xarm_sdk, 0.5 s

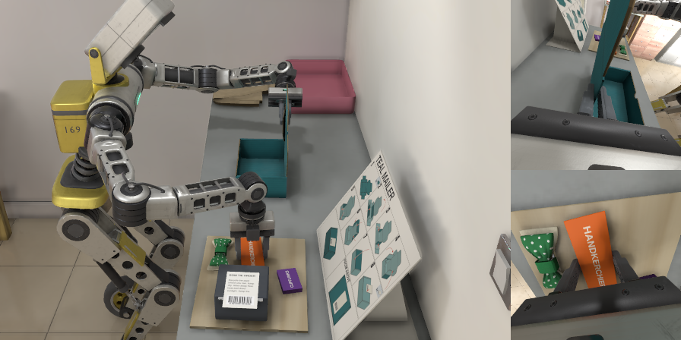R 430 -411 25, 0 0 -100, 100 3 0, 58. L 559 73 164, -8 -90 -42, -100 9 0, 9. Base. Camera 380 -1558 1001, 4 85 -53, 100 -5 0
right.set_servo_cartesian([430.3, -411.0, 24.8, -180.0, 0.0, 91.7])
right.set_gripper_position(451)
left.set_servo_cartesian([558.7, 73.3, 164.2, -179.8, -65.2, -95.1])
left.set_gripper_position(70)
base.move(0.0, 0.0, 0.0)

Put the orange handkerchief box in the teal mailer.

right.set_servo_cartesian([430.1, -411.0, 55.1, -180.0, 0.0, 91.7])
right.set_gripper_position(435)
left.set_servo_cartesian([558.7, 73.3, 163.9, -179.9, -65.2, -95.0])
left.set_gripper_position(73)
base.move(0.1, 0.0, 0.0)
